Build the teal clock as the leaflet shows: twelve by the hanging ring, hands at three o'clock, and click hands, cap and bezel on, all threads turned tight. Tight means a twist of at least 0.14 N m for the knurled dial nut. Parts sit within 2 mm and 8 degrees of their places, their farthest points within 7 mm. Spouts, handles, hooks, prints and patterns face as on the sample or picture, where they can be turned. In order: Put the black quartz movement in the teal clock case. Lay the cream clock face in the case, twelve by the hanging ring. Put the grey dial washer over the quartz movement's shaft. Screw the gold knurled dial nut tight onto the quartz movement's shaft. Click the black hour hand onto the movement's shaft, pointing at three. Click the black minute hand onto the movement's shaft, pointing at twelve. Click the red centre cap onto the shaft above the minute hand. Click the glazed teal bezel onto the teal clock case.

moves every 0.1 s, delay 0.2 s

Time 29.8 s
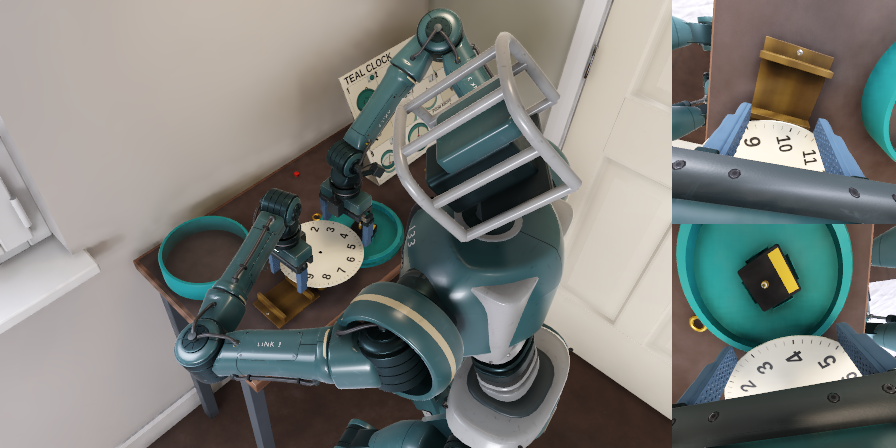C547 R507758487500600501574500432110e554655519 L475759453499600499427500568070e449716384

R528503530500506501500e554532529 L528503539501505499500
R527503528500506501500e554535523 L527503537502504499500
R524503526499505501500e550533516 L525503534502504499500
R520503522499504501500e541527509 L522503529502503500500
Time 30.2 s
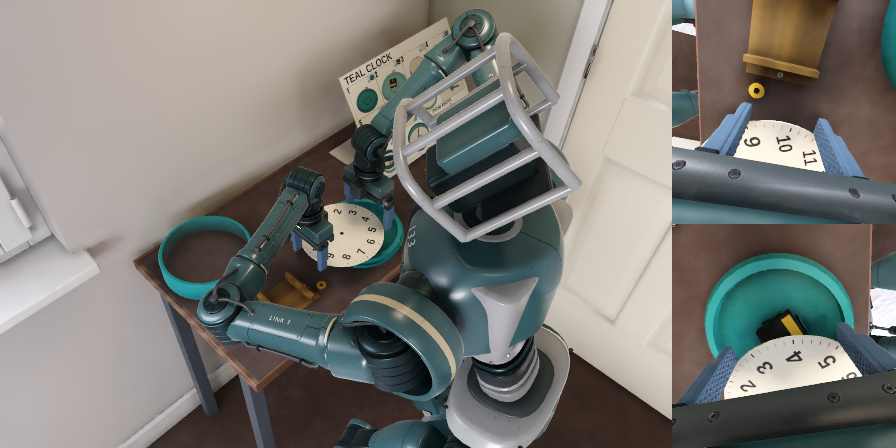C547 R521760501501600501569500428110e575664531 L486760468499600498432501573070e456717402

R514503515499503500500e530520505 L517502522502502500500
R508502508499503500500e517512502 L512501514502501499500
R502500503e509505501 L507500508
hold
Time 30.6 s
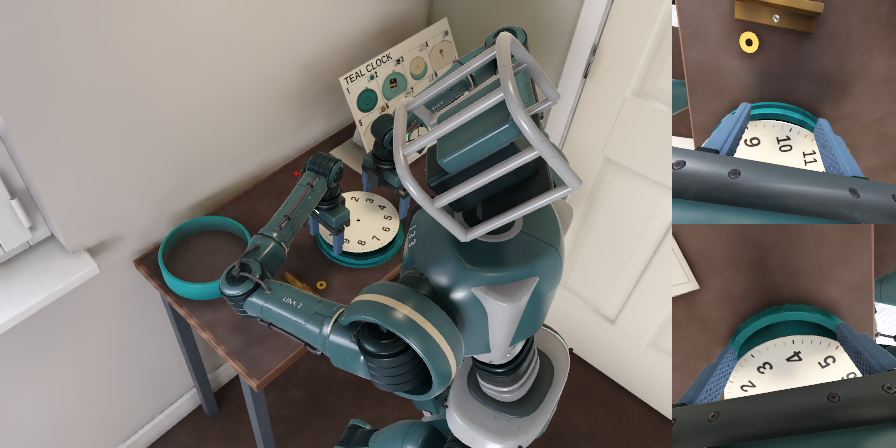C547 R530761511501600500566500425110e593676536 L494762480498600498435500576070e463716414

hold
L504499502501500499500
R498501499 L503501502
R498506499 L503506503
R497511499e498509502 L502511504
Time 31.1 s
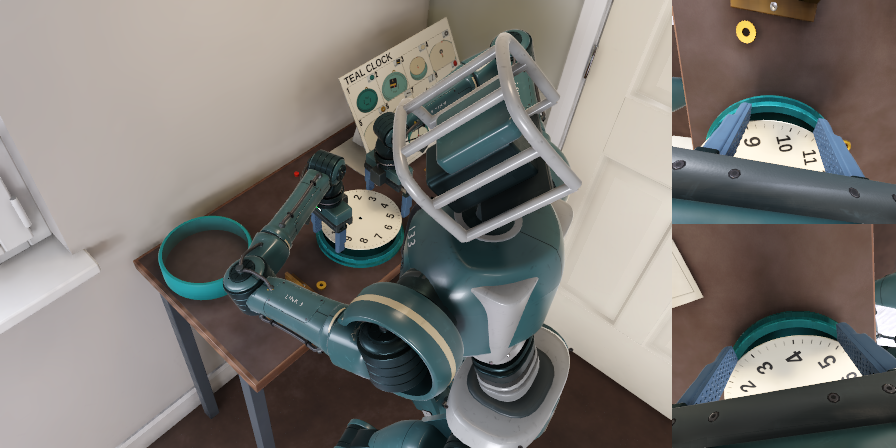C547 R531761512501600500565500424110e595677536 L495762481498600499436500577070e464716415

R497512499e497511502 L502512503501500499500
R498510499e500511502 L503510502
R498507498e499509501 L504507502
R498505498e501507501 L503505502
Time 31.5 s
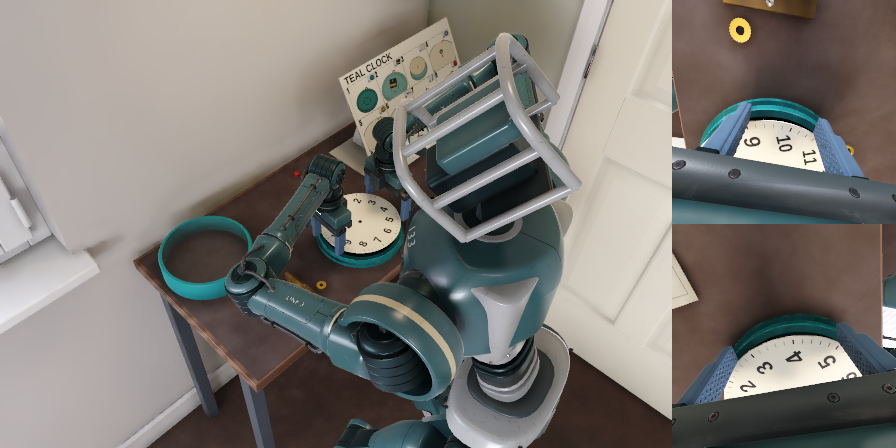C547 R531766512502600500565499424110e594680537 L495766482499600499436500577070e464718415

L503502502
hold
hold
R497502498 L503502502
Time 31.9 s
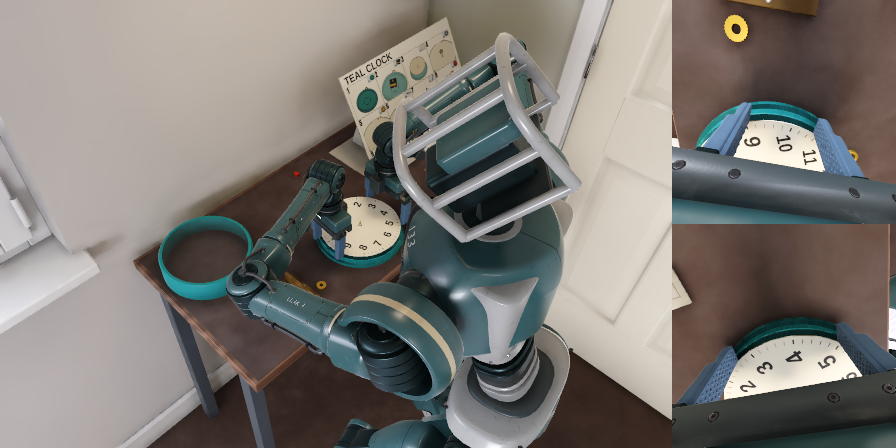C547 R531768512501600500564499424110e594683537 L495769482499600499436500577070e465719414

R497504498e500505501 L503504501
R499502499e505507501 L502503500
R501500501e507507500 L501500500
R502500502500501501500e508507500 L499499499
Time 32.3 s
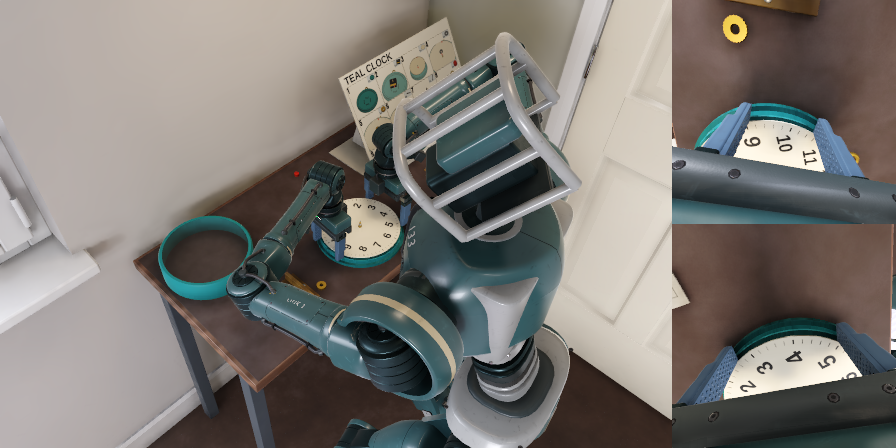C547 R531769512501600500565499424110e594684537 L495770482499600499436500577070e465719414

R503500502e509507500 L497500498
R502500501 L498500498
L499500499
hold
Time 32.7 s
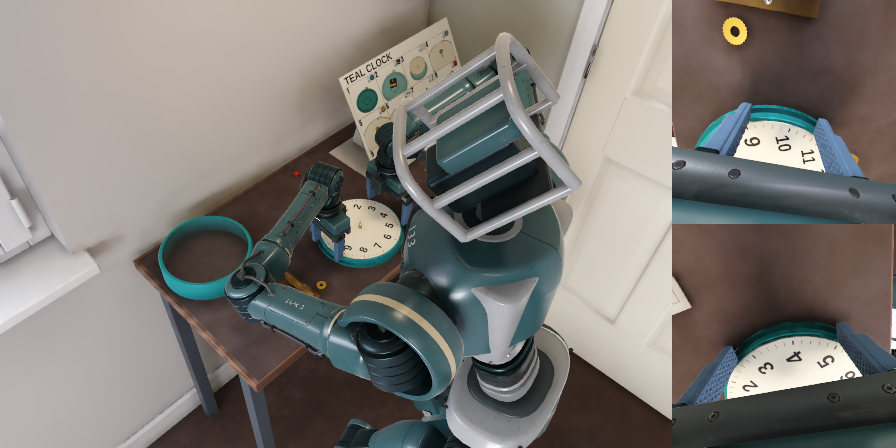C547 R532769513500600500564500423110e597687537 L494770481499600500436500577070e464720413

hold
R500492500 L500493499
R502484502500500500460 L500487498500499500466
R511482508502500498460 L499487495500494500500
R522485515504499495460 L499492491500489500500
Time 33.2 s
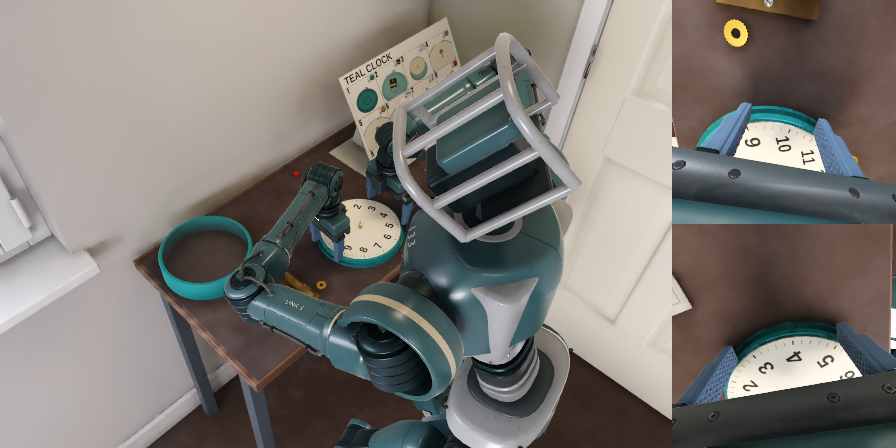C547 R532768513500600500564500423110e598687537 L494769481499600500436500577070e464719413

R532490522506499494460 L499496488500486500500
R540496527507498492460 L499499486500484500500
R544499530508498491460 L498500486500483500500
R544500530509498491500 L498500486500483500500
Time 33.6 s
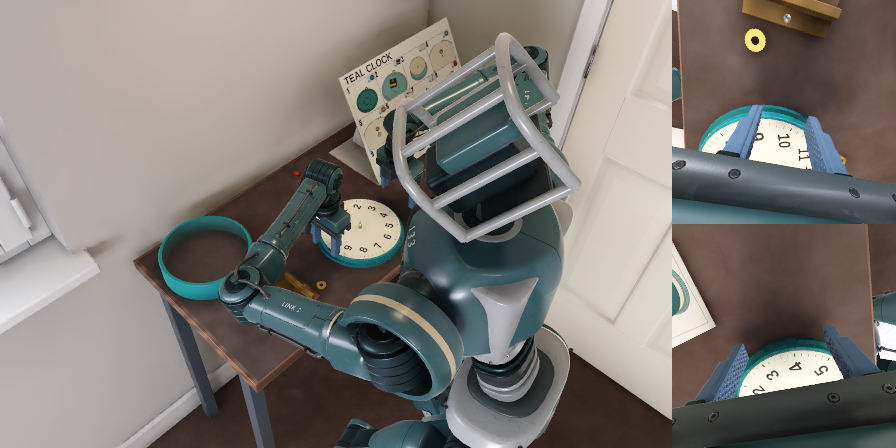C547 R541761519506600506565501424079e607687535 L493765477499600500426500567043e462719410

R544499530509499491500 L498500486500483500500
R544499531508499491500 L498500486499482500500
R544499531508498491500 L499499486499482499500e492497489
R544500531508498491500 L499500485500483499500e490492488
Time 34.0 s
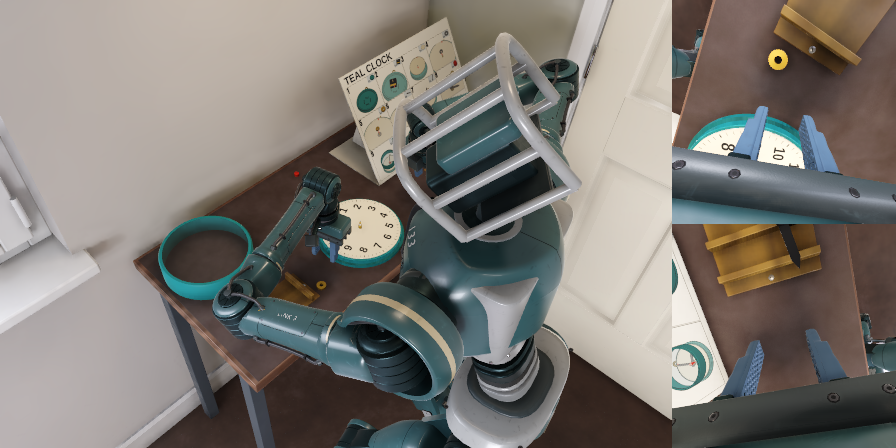C547 R560761532518597518566501425043e623692530 L493765471499600500411499545036e459722405

R543501530509498491500 L498500485500483500500e492495488
R543503530509498491500 L498502485499483500500
R544505530508499491500 L498503486499483500500
R543506530508499492500 L498503487500483500500
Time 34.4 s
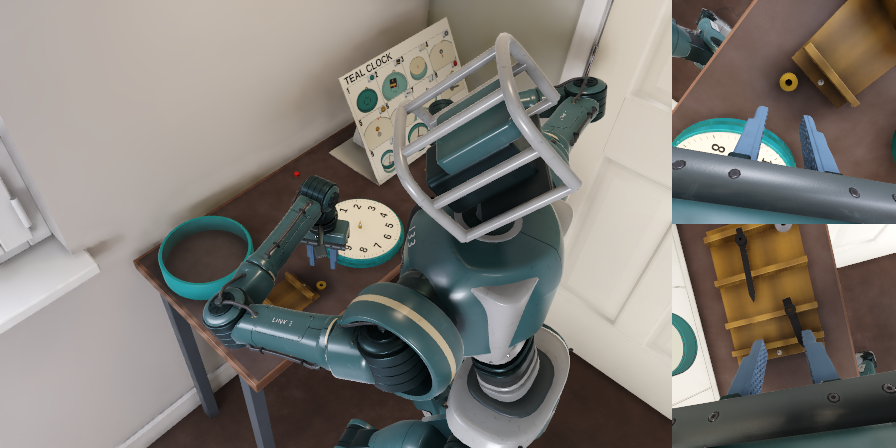C547 R580761545530591530568501427039e636697521 L492764465500600500402500520036e456720400

R538507527507498492500 L499504488500485500500
R532507522506498493500 L499504489500488500500
R523506516505499495500 L499503493500491500500
R515504510503500497500 L499502495500494500500
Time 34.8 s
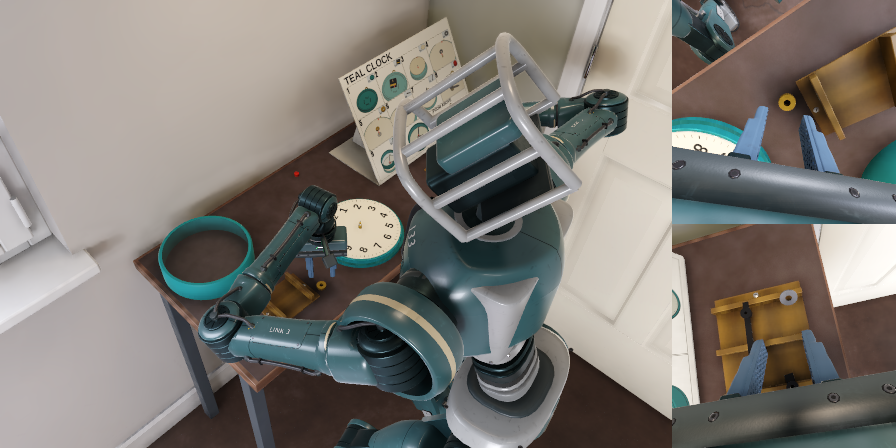C547 R598764558540582540570500429039e645699513 L491766459500600500400500495036e455723395

R507502505
R502501502
hold
hold
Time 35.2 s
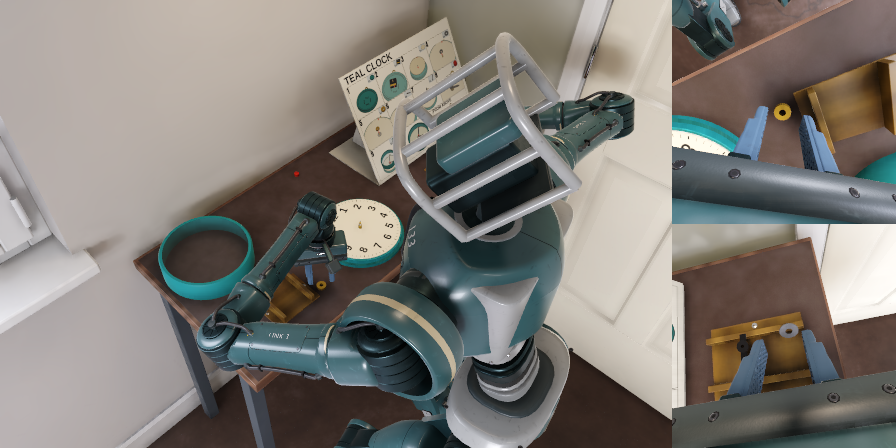C547 R605765563544578544570500429039e647699511 L491767456500600500401500485036e454724392

R500501499502500498491 L500500500499477500500e497494501
R500501499504500496500 L500500500499455500500
R501502499506500494500e491493510 L500500500500447500500e501502500
R502504498507500492500 L500500500500446500500e499497500
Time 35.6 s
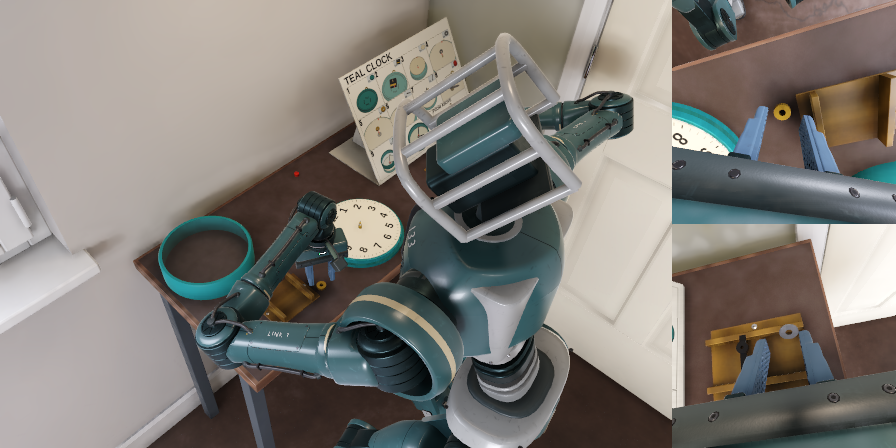C547 R606766562546576545570500429030e646699511 L491767457500600500407500463036e454723393

R503505499507500492500e486493515 L500500500499446500500
R503505500507500493500e486494514 L500500500499446500500e502504500
R505507502505500495500 L500500500500446500500e499498500
R507508505503500497500 L500500500500447500500
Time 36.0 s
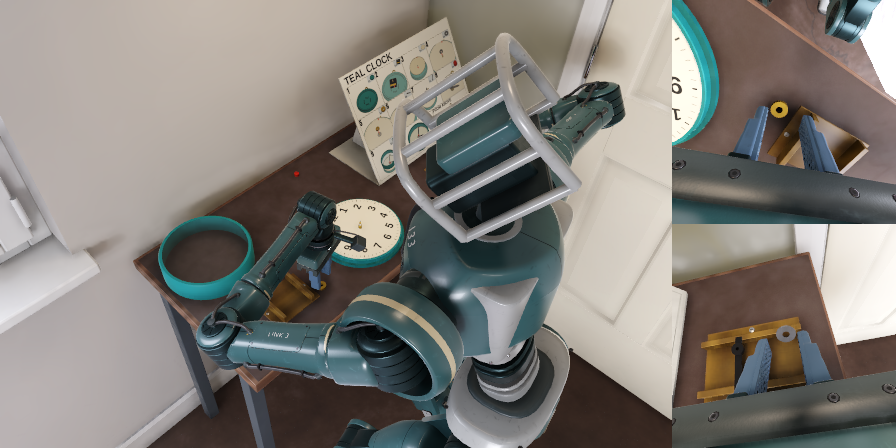C547 R607767562554566553570499429030e642696517 L491767457500600500463500407036e454724393

R507508506 L500500500499447500500
R506506506 L500500500499450500500
R504504504 L500500500500468500500
hold
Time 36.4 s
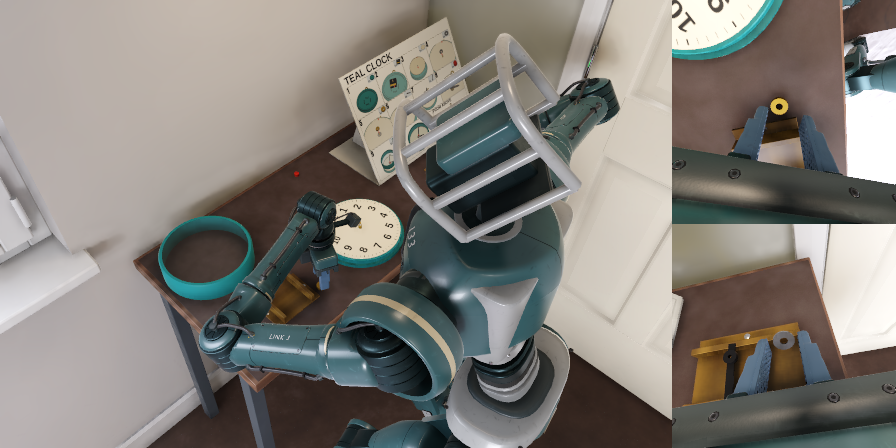C547 R609771564557561555570499429030e639696519 L491767457500600500541500409036e455726392

hold
R501501500500500500488
hold
hold
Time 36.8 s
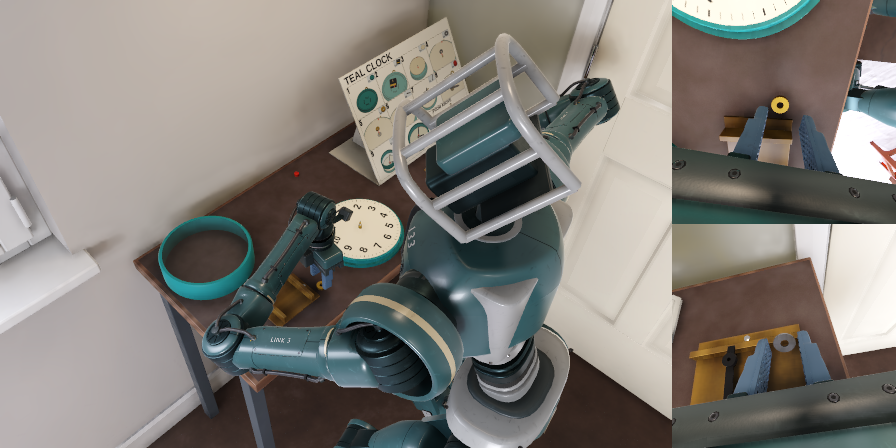C547 R609771565556561555570499429030e639696519 L491767457500600500557500418036e456728392

R501501501
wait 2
R499494499
R496488497
R495485496
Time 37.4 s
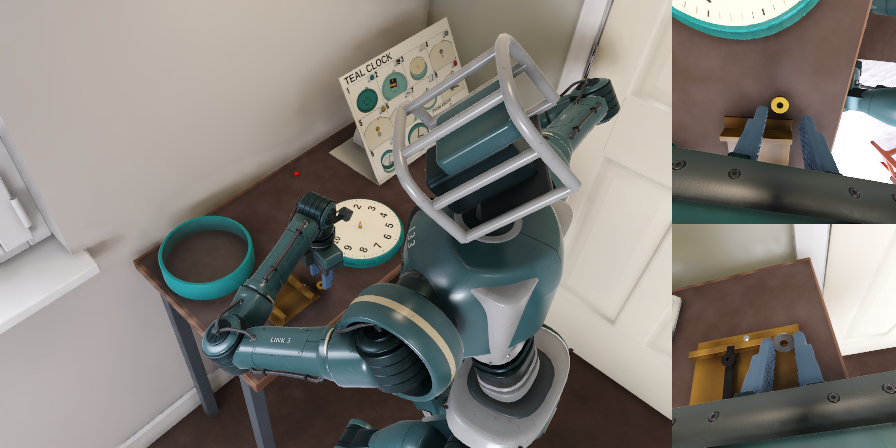C547 R610771564556561555570499429022e639696519 L491767456500600500557500418036e456728392

R496486497
R498491498
hold
R500500500
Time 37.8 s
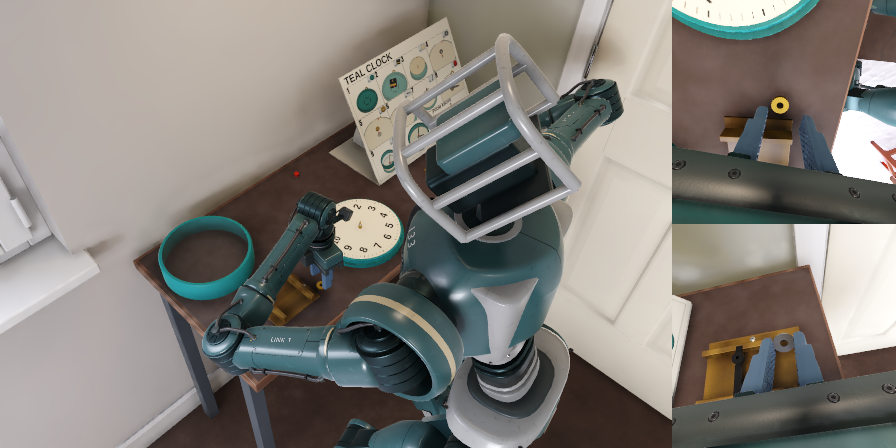C547 R608765563556561555570500429022e641695517 L491767457500600500557500418036e456728392

hold
R500499500
R498494499499500500500
R494489496498501501500
R483491488496501504500
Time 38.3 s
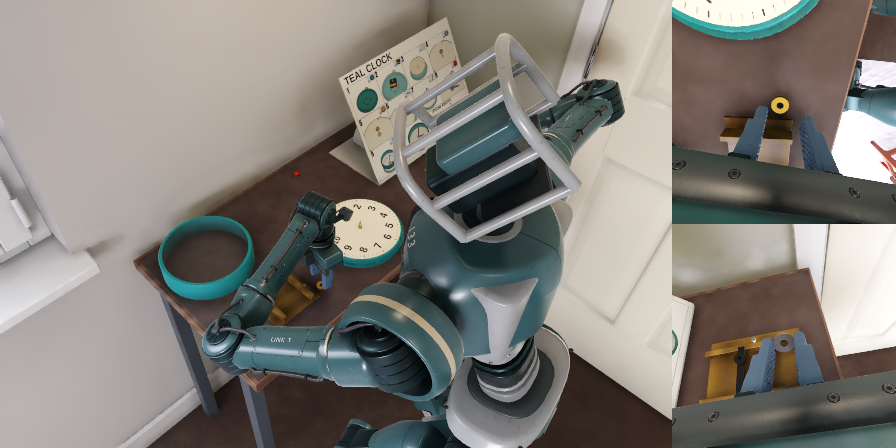C547 R608764563556561555570499429022e641695517 L491767457500600500557500418036e456728392

R472494480494500507500
R463495474492500508500
R459495472491501509500
R457495470491501510500
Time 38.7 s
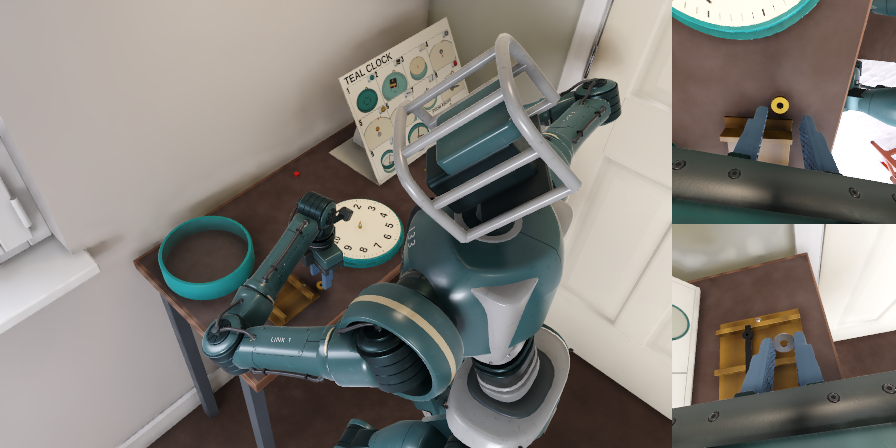C547 R599761556552569550570499429022e640695518 L491767457500600500557500418036e456728392

R457495470490501510500
R457494470490501510500
R457495470490501510500
R458495470490501510500
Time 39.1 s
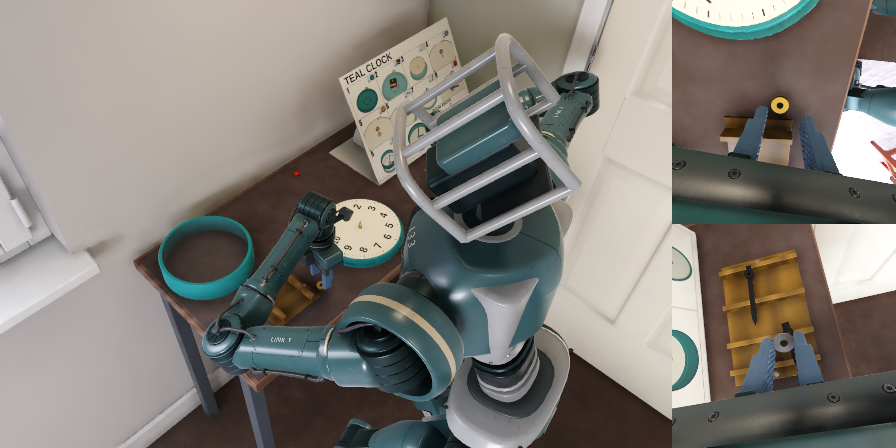C547 R580758544541582539569500428022e631695525 L491767457500600500557500418036e456728392

R458495470490501509500e471492514 Le500499500
R457495470491501510500
R457494471491501510500
R458496470490501510500
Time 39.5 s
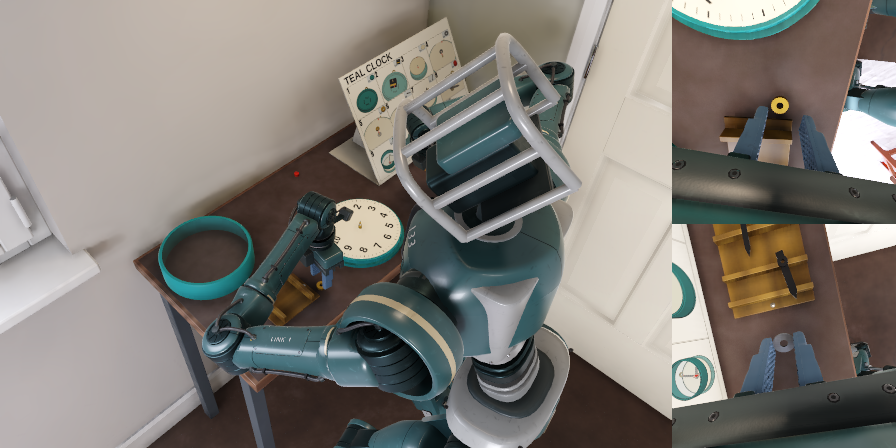C547 R561756530529592526569499427022e619693532 L491767457500600500557500418036e456728392

R457498470490501510500
R457500470490501510500
R457501470490501510500e469498505
R457504471490501510500e470499504
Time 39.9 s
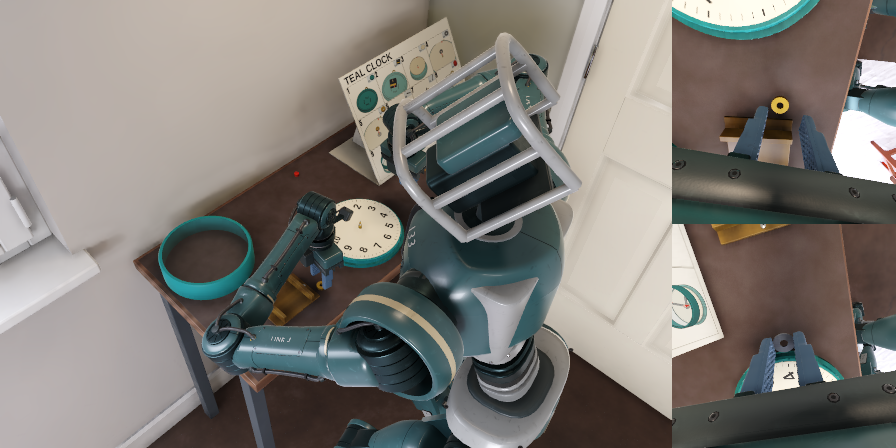C547 R542754517515598512568499426022e606691536 L491767457500600500557500418036e456728392

R458505471490501510500e470502502
R463507474491501509500e475504501
R469507478493500508500
R477505485495500506500
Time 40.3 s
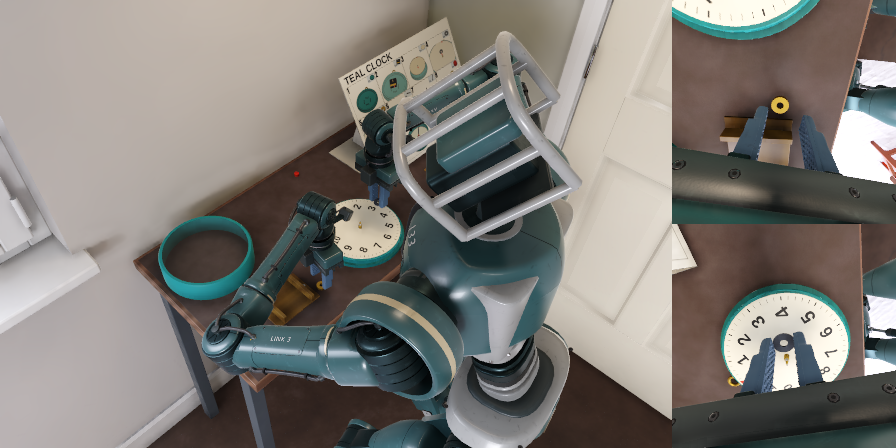C547 R523756504500600497567498426022e592691538 L491767457500600500557500418036e456727392

R485503490497500504500
R493502495498500502500
hold
hold
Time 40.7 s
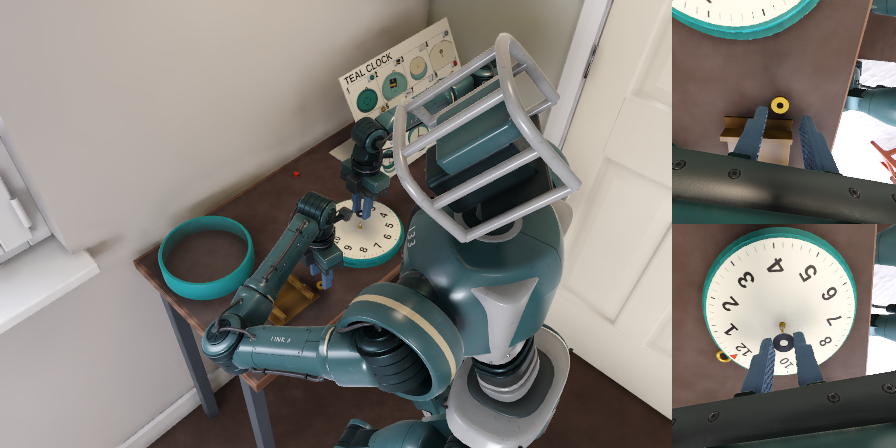C547 R515758498493599491567498426022e584693538 L491767457500600500557500418036e456728392

hold
R500500500
R500503500
R500509500
R500513500
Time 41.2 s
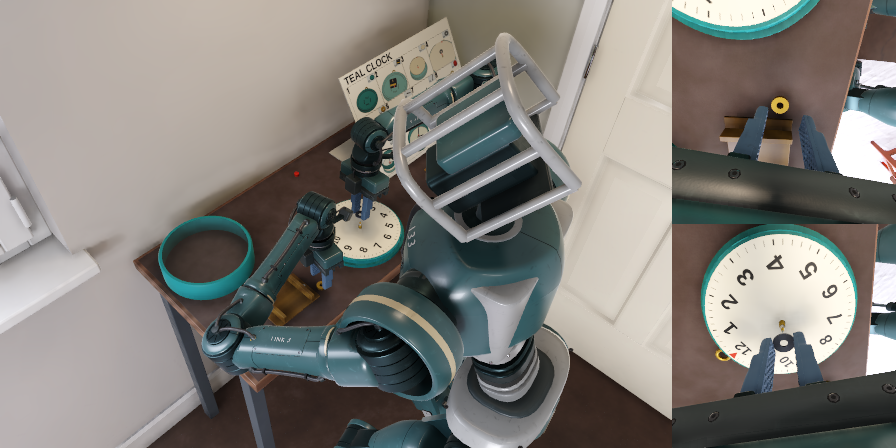C547 R514758498493599490567498426022e584693538 L491767457500600500557500418036e456728392

R500514500
R500513500
R500512500
R500509500500497500500
